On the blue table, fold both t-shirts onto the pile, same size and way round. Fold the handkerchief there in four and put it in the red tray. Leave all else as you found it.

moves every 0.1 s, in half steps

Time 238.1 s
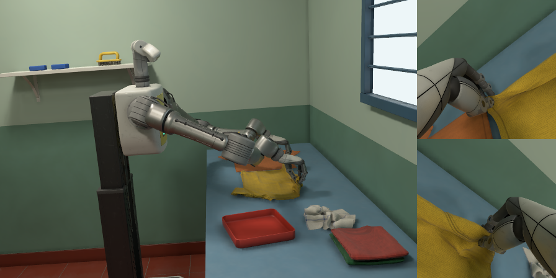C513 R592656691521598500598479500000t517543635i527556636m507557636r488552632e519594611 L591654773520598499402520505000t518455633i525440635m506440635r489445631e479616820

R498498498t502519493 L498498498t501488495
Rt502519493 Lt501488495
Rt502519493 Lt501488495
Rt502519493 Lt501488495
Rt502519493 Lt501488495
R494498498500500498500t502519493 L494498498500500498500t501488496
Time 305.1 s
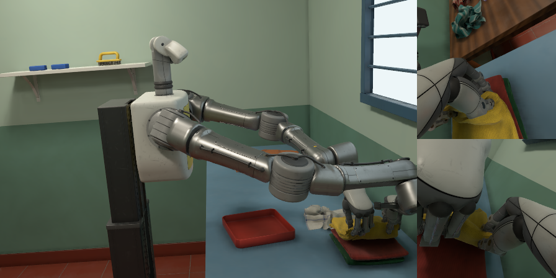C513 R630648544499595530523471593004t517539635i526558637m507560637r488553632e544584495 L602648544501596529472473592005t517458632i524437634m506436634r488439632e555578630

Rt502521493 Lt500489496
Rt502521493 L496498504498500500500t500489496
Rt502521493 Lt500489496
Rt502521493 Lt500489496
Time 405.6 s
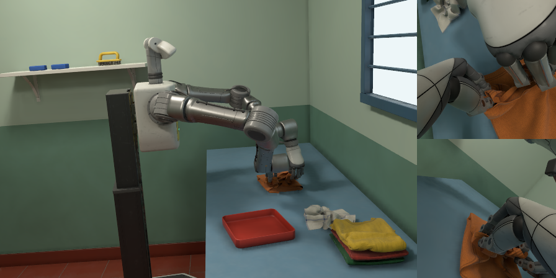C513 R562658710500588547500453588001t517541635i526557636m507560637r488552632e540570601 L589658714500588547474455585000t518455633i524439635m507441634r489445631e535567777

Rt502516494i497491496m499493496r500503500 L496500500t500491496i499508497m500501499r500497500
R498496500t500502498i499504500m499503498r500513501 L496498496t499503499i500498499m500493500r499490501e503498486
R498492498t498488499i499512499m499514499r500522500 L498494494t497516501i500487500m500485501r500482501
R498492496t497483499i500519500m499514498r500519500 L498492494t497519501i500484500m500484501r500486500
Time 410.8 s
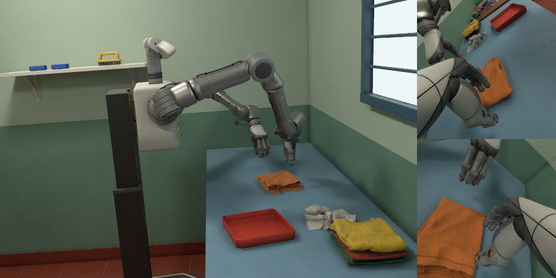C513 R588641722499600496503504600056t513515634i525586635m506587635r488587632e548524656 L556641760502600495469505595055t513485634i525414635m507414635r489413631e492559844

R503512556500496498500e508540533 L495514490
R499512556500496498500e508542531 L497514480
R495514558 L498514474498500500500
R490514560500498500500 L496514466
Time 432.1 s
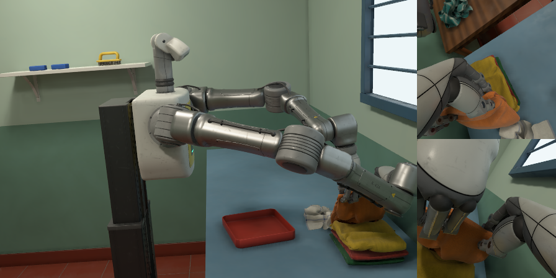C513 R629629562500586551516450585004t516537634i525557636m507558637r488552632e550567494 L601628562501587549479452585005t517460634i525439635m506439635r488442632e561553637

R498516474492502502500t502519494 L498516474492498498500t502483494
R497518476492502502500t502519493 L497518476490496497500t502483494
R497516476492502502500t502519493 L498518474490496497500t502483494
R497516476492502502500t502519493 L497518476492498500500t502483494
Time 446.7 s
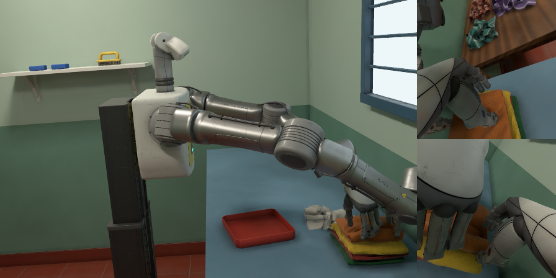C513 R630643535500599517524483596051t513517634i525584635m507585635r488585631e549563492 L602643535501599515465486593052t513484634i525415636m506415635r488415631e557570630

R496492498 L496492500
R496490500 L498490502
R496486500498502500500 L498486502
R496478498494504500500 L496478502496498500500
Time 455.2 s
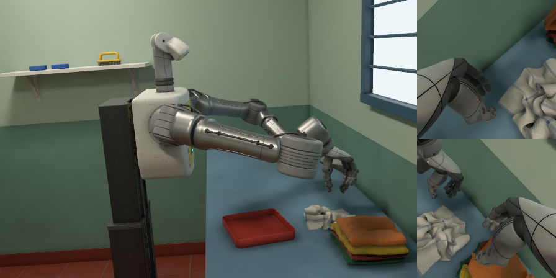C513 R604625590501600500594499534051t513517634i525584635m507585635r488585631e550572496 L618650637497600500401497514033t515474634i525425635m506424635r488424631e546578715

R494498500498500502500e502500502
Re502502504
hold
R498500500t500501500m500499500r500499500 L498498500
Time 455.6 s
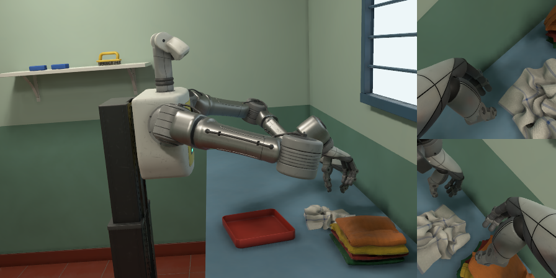C513 R604625590500600500594500534051t513517634i525584635m507585635r488585631e550572496 L618649637497600500401497514033t515474634i525425635m506424635r488424631e546577715

R504504502t501505500i500496500m500495500r500496500
R512510505500502500500r500495500
R520518507t501505500i500496500m500495500r500495500
R525526510500504500500t501504500i500496500m500495500r500495500
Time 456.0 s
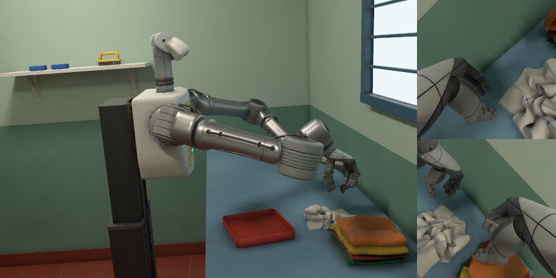C513 R607628591500600500594501533042t514522634i525580635m507580635r488580631e551574498 L618649637497600500401497514033t515474634i525425635m506424635r488424631e546577715

R529536512500504502500t501504500i500496500r500495500
R533544512500506502500i500496500m500497500
R531546514500506500500t500504499i500498500
R527548512500506500500t500499500i500501500
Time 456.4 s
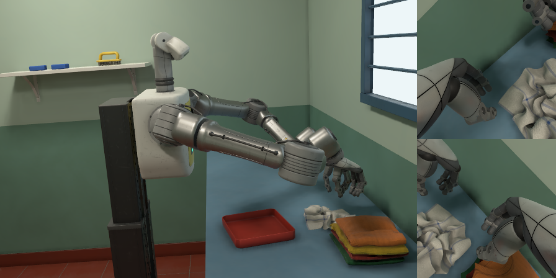C513 R614638594498600499596502529033t515527634i525576635m507576635r489576631e553579505 L618650637497600500401497514033t515474634i525425635m506424635r488424631e546577715

R521548509500506498500t500501500i500501500e506528528
R517544509500504498500t500499500i500499500
R512532507500504498500
R508522504
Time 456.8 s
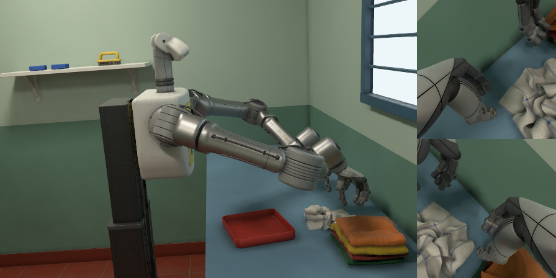C513 R618647596498600499597502526034t515526634i525576635m507576635r489576631e554584510 L618649637497600500401498514033t515474634i525425635m506424635r488424631e546578715

R502512502
hold
R498500498
hold
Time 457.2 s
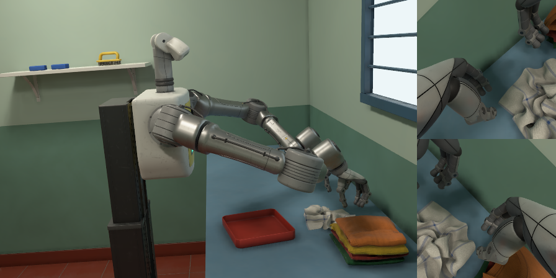C513 R619648596498600499597502526034t515526634i525575635m507576635r489576631e553586510 L618649637497600500401498514033t515474634i525425635m506424635r488424631e546578715

hold
hold
hold
R498498498
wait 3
R498502500i500501500r500499500 L498502498t500498500i500502500m500502500r500502500
R498508498t500504500i500498500m500498500 L500508498t500495499m500501500
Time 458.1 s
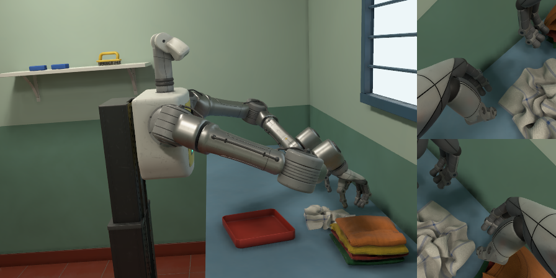C513 R619649596498600499597502526034t515526634i525576635m507576635r489576631e553586510 L618650637497600500401497514032t515473634i525426635m506425635r488425631e546578715

R500514498t500500501i500500501m500499500 L502514496t500499500i500501500r500501500e505508488
R500520500t500503500i500499500m500499500 L502518494t500496500i500501500m500501500r500501500e505506488
R502524500500502500500t500499500 L502522492500502498500t500501500i500500501
R502528498 L504526492t500501500i500500501
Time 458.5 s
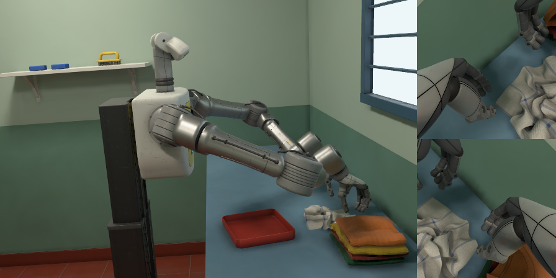C513 R620653596498600499597502525031t515528634i524575635m507575635r489575631e553588511 L619655636498600500401498515028t515471634i525426636m506426635r488426631e547579713

R500530498 L504528492i500499500
R500530500 L504528492i500500499
R502528500 L503528490500502500500
R502530498502502500500 L504528492
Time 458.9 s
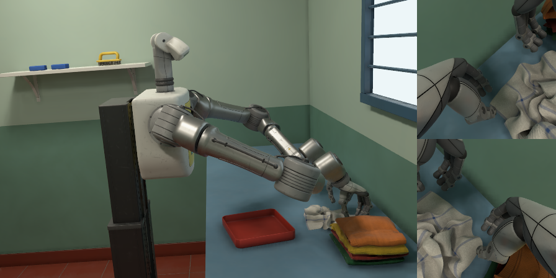C513 R620660596498600499597502525032t515527634i524575635m507575635r489575631e552593513 L620661634498600500401498516030t515472634i525426635m506426635r488426631e547584710

R500530498 L504526492500502498500
R500528500 L505526490
R500526500e501510514 L504524492
R500524498 L502522494
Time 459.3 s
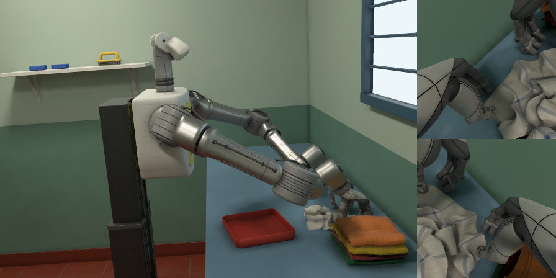C513 R621667596498600500597502524032t515527634i524575635m507575635r489575631e551596514 L622667633498600500401498516030t515472634i525426635m506426635r488426631e547588707

R500516500 L500516496
R500510500 L500510496500502500500
R500504500
Rt500501500m500499500r500498500 Lt500499500m500501500r500501500
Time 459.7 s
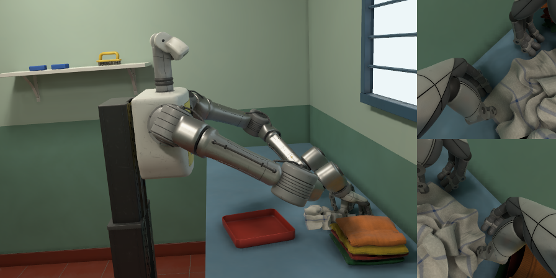C513 R621668596498600500597502524032t515526634i524575635m507574635r489575631e551597515 L622668632499600500401498517029t515472634i524427635m506427635r488426631e547590706

R496502498r500497500 L496504500t500498499m501500500r500503500
R494502498t500506499i500498500m500498500r500495500 L494504500500500500500t501491499i500502500m500502500r500505500
R492502498t501512498i500494499m500497499 L492504500t501485497i500506499m500503499
R492502498t501511498r500497500 L492504500t501485496i500508498m500504499
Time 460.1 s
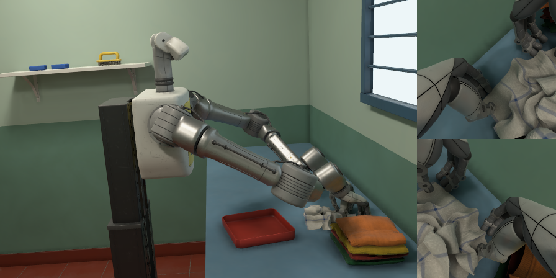C513 R620669595498600500597502524022t516533633i525571635m507572635r489570631e550597515 L622669632499600500401499517017t517462632i524429634m506429634r489431631e547590706

R492502498t501513497i499492498m500496499r500498500 L490502501t500488496i499509498m500504499r500502500
R492500498t500511497i499493499m500496499r500498500 L490502501t500493498m500504500r500503500
R492500500t500508498m500496500r500497500 L492500502t499497500m500503500
R492498500t499505499i500496500m500496500r500497500 L492500502t499498500i500502500m500502500r500502500
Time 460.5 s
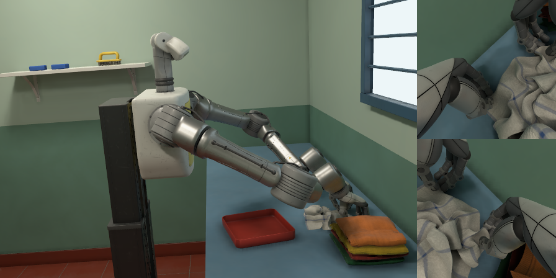C513 R619669595498600500597502524004t518545630i524564633m507567634r489567631e550598514 L621669633499600500401499517002t518454630i523437633m506434634r489434631e547590707

R492498498t499504499i500497499m500496500r500497500 L492500502t499498500i500503500m500503500r500502500
R492500498t499504499i500497499r500497500 L492500502t499497499r500503500
R492500498t499504499i500497499m500497499r500497500 L492502502t499497499i500503500m500503500
R492500498t499504499m500497500r500497500 L490502501t499497499i500503500m500502500r500503500
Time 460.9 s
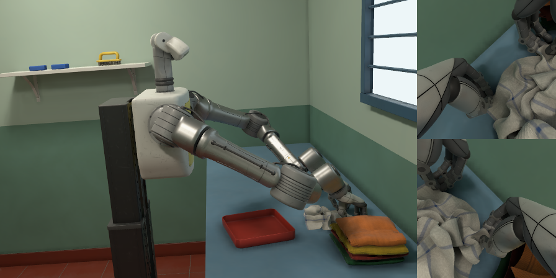C513 R618669595498600500597502524000t518547630i524563633m507564634r489564631e549598513 L620669633499600500401499517000t519452630i524439633m506436634r489436631e546591707

R492500498t499504499i500496499 L490502501t499497500m500502500
R492502498t499504499r500498500 L492504502t499497499i500503499m500503500r500502500
Rt499505499i500495499m500497500 Lt499496499i500503499r500502500e504496496
R496502500t499505499 Lt499495498i500504499m500504499
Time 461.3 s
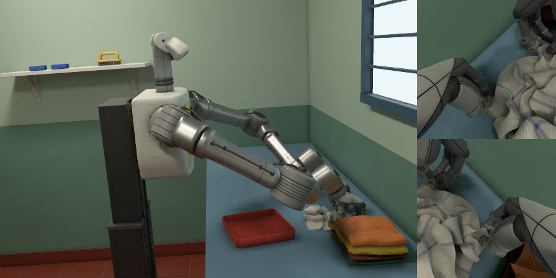C513 R617669594498600500597501524000t518547631i525563634m507563634r489561631e549598512 L619669633499600500401499517000t518452630i524440633m506437634r489439631e546590708

Rt499505498r500499500 Lt499495498
Rt500506498i499494498m500496499r500498500 Lt499495498r500501500
Rt500506498i499493498 Lt499495498
Rt500506498 Lt499494498r500501500
Rt500507498 Lt499494498
Rt500507497m499496499r500499500 Lt499494498
Rt500507497i499493498 Lt500494498i499503499m500504500r500501500
Rt500508497 Lt500494498
Rt500508497 Lt500494498i499504499
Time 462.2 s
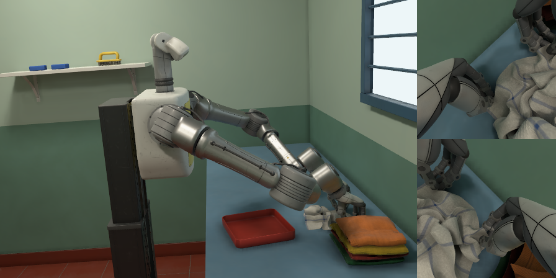C513 R617669595498600500597501524000t518546631i525562634m506562635r489559631e549598512 L619669633499600500401499517000t518452631i524441633m506438634r489441631e546590708

Rt500508497 Lt500494498m500504499
Rt500508497m500496498 Lt500494498i500504499r500501500
Rt500508497 Lt500493498i500505499m500502500
R496502500t500508497 L496502500t500493498
R496498500t500508497i499493498m500496499 L494498502t500493497r500501500
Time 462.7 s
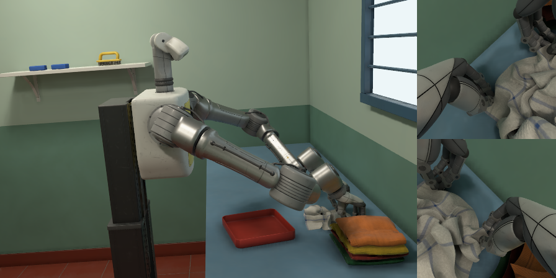C513 R617669594498600500597501524000t518546631i525562635m506562634r489559631e549598512 L619669633499600500401499517000t518451632i524441634m506442634r489442631e546590708

R496490502500502500500t500508497 L494492504t500492497i499506498m500502499r500502500
R496482502t500509497r500499500 L494484506t500492497i499507498
R496474502498502498500t500509497i499492497 L496474508500498498500t500492497
R496472504t500509497m500496498 L493470510t500492497
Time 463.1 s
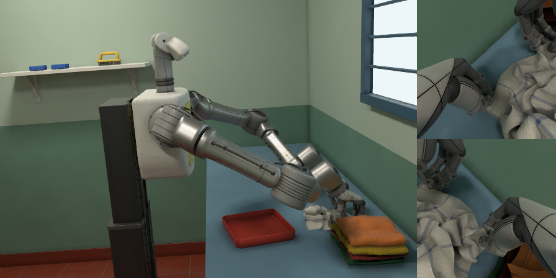C513 R617666595499600500597501523000t518546632i524562635m506561635r489558631e549597512 L618666634499600500401499516000t519451632i525441635m507443634r489444631e546588710

R494470506500502498500t500510497r500499500 L493468512500498498500t498508503i500499501m500498502r500501500
R496478504500502500500t500510496 L496478508t499504503i500502501m500502502r500504500
Rt500510496 Li500504500r500501500
Rt500510496m500495498 Li500504500m500501500
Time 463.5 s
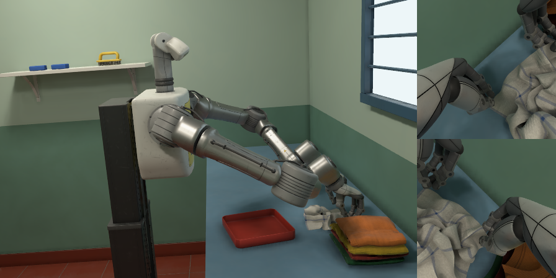C513 R616662596499600500598501522000t518546632i525562635m506561635r489557631e550596512 L617662636500600500401500516000t518456634i525442636m507444636r489447631e545586712

Rt500510496 L498498500t501493498i499505499m500502499r500498500
Rt500510496 Lt501486495i498508497m500504498
Rt500510496 L496498498500498500500t501489496i499506498m500503499r500498500
R498498500500498500500t500510496 L494498496500496498500t499501499i500497499m500494500r500492501
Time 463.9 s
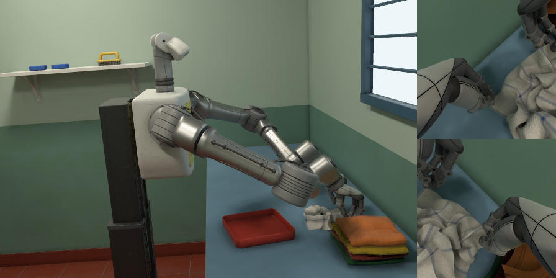C513 R616662596499600500598501522000t518546632i525562635m507561635r489557631e550596512 L617662636500600500401500515000t518453634i524444636m507445635r489444631e545586712

R498498500500494500500t500510496 L492498496500492498500t498513500i501484501m500486500r500487500
R498498498500492498500t500510496 L492498494500488498500t497517501i501487500m500489500r500485500
R496498498502492498500t500510496 L490500491500486498500t497515501i500488500m500488501
R496498498502490500500t500510496 L490500491500484498500r500494500
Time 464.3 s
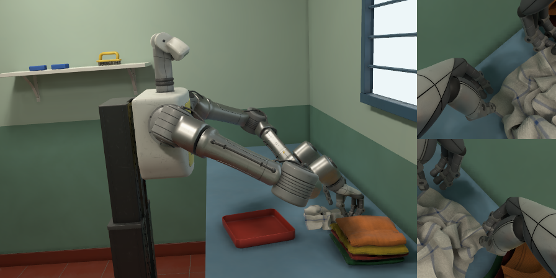C513 R616662596500600500596500527000t518546632i525562635m507561635r489557631e550595511 L616662635501600500400501507020t515468635i526430636m507432635r489429631e545588711

R498498500500490500500t500510496 L490502491500484498500
R500498500500492498500t500510496 L491506489500486500500
R498498500500494500500t500510496 L492508492500488500500
R498498500500494500500t500510496 L494510494500490500500
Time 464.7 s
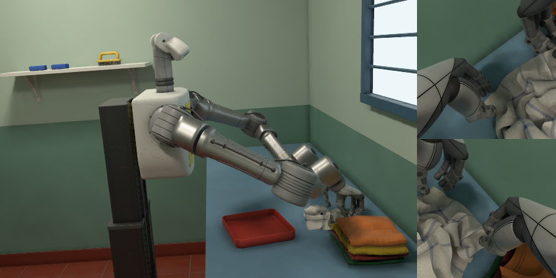C513 R616662595500600500594500533000t518546632i525562635m507561635r489557631e550595510 L615663633501600500400501497027t515471635i525428635m507428636r489427631e545592708

R498498500500494500500t500510496 L494512494500494498500
R498500498500494500500t500510496 L496514498500496498500
Rt500510496 L496514500
R496498500500498500500t500510496 L498512500
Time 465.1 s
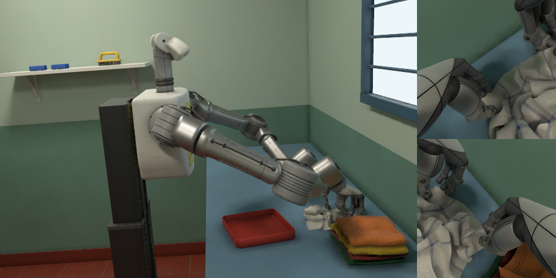C513 R616662595500600500593500536000t518546632i525562635m507561635r489557631e550594509 L614666632502600500400502493027t515471635i525428635m507428636r489427631e545595707

R496498500500498500500t500510496 L498508500
R498498500t500510496 L498504500
Rt500510496 L498502500
Rt500510496
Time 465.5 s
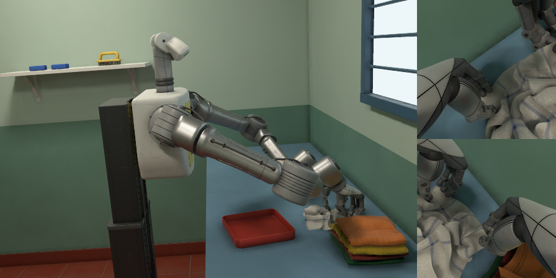C513 R616662595500600500593500537000t518546632i525562635m507561635r489557631e550594509 L614668632502600500400502493027t515471635i525428635m507428636r489427631e544595707

Rt500510496
Rt500510496
Rt500510496
Rt500510496 L498500500
Rt500510496 L498502500
Rt500510496 L498504500
Rt500510496 L498506500
Rt500510496
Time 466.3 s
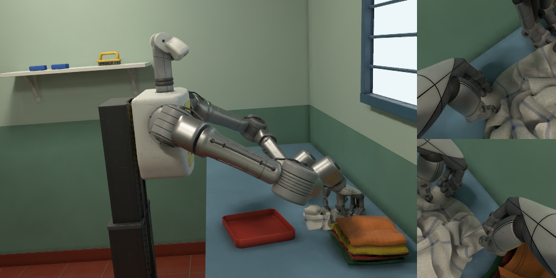C513 R616662595500600500593500537000t518546632i525562635m507561635r489557631e550594509 L614668632502600500400502493027t515471634i525428635m507428636r489427631e544596706

Rt500510496
Rt500510496 Lt500498500m500501500r500503500
Rt500510496 Lt501493499i500503500m500503499r500507500
Rt500510496 Lt501489498i499505499m500504499
Rt500510496 Lt501487497i499506499m500504499
